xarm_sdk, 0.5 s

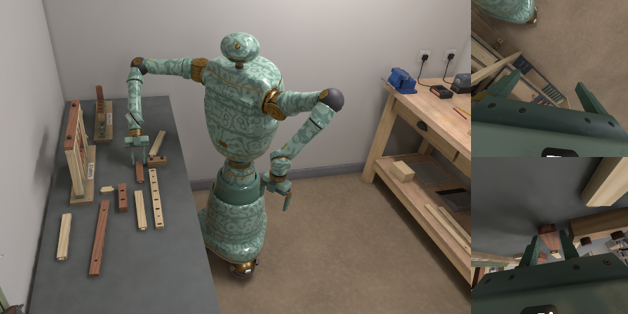R 489 -233 864, 37 53 -76, -82 58 0, 39. L 310 422 927, 0 0 -100, 1 100 0, 110. Base. Camera 1360 1012 2021, -64 -49 -60, -65 76 7
right.set_servo_cartesian([489.4, -232.9, 863.6, -179.9, 40.2, -125.3])
right.set_gripper_position(301)
left.set_servo_cartesian([310.3, 422.2, 927.2, 180.0, 0.2, 179.6])
left.set_gripper_position(850)
base.move(0.0, 0.0, 0.0)

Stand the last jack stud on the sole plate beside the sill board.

right.set_servo_cartesian([489.4, -233.4, 857.3, -179.8, 40.1, -125.3])
right.set_gripper_position(0)
left.set_servo_cartesian([310.4, 422.3, 927.1, 180.0, 0.2, 179.6])
base.move(0.0, 0.1, 0.0)
